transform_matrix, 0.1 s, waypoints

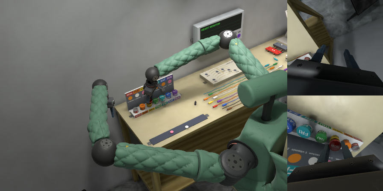R 814 36 80, 20 8 -98, -38 93 0, 37. L 865 333 124, 0 0 -100, 80 60 0, 60. Base. Camera -366 1003 1279, 63 -49 -61, -68 -72 -12
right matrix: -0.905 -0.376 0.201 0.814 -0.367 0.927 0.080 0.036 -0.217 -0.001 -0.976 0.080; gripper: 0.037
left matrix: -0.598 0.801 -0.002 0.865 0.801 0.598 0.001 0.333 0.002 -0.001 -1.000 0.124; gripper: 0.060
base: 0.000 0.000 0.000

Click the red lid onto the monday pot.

right matrix: -0.903 -0.374 0.210 0.838 -0.364 0.927 0.084 0.115 -0.227 0.000 -0.974 0.079; gripper: 0.026
left matrix: -0.600 0.800 0.009 0.867 0.800 0.600 -0.007 0.338 -0.011 0.003 -1.000 0.126
base: 0.000 0.000 0.001
